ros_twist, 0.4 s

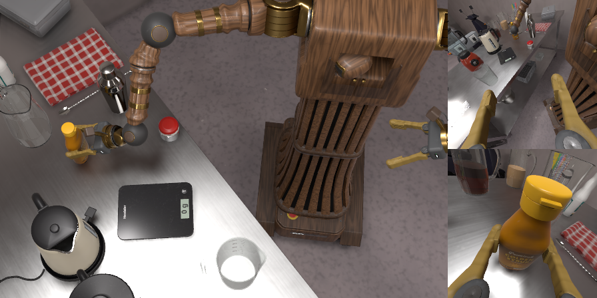R 351 -793 97, 4 -91 -41, -100 -4 1, 71. L 370 74 342, -4 -86 -51, -100 8 -5, 100. Camera 1053 -263 1642, -43 -5 -90, -12 99 0

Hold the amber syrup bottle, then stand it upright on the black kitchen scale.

right_twist: {linear: {x: 0.061, y: 0.160, z: 0.072}, angular: {x: 0.01, y: 0.01, z: 0.66}}
right_gripper: {position: 0.058}
left_twist: {linear: {x: 0.000, y: -0.001, z: 0.000}, angular: {x: 0.00, y: 0.00, z: 0.00}}
left_gripper: {position: 0.100}
